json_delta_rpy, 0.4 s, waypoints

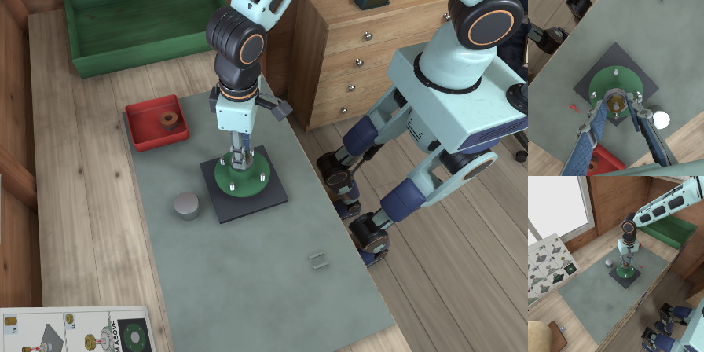R 527 11 146, 0 0 -100, 50 87 0, 38. Base. Camera 651 424 748, -21 -48 -85, -93 35 3

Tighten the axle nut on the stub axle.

{"arm": {"position": {"x": 0.1, "y": 0.0, "z": 0.3}, "rotation": {"roll": 0.0, "pitch": 0.0, "yaw": 0.1}, "grip": 0.13}, "base": {"forward": 0.0, "left": -0.1, "turn_left": 0.0}}
